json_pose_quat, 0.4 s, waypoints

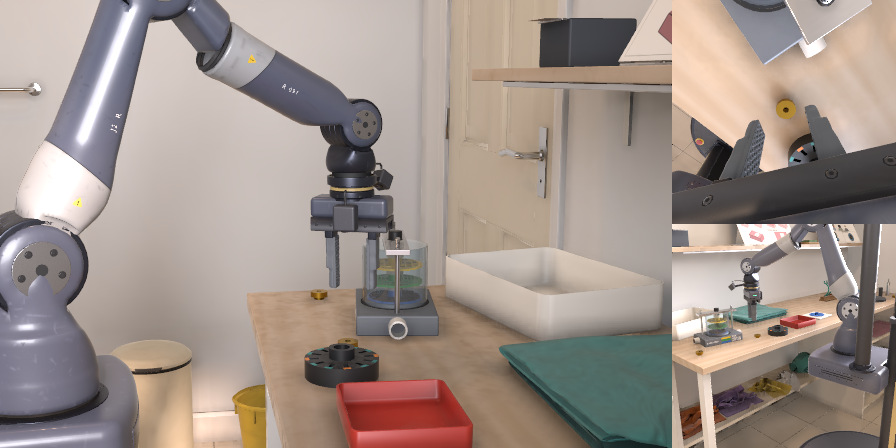R 488 124 100, 1 -1 -100, 86 -51 1, 44. Camera 162 -1097 391, 24 96 -16, 97 -24 0
{"arm": {"position": [0.488, 0.124, 0.100], "rotation": [0.006, 0.868, 0.496, 0.004], "gripper": 0.044}}

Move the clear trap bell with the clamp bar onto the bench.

{"arm": {"position": [0.541, 0.188, 0.173], "rotation": [0.003, 0.981, 0.194, 0.002], "gripper": 0.037}}
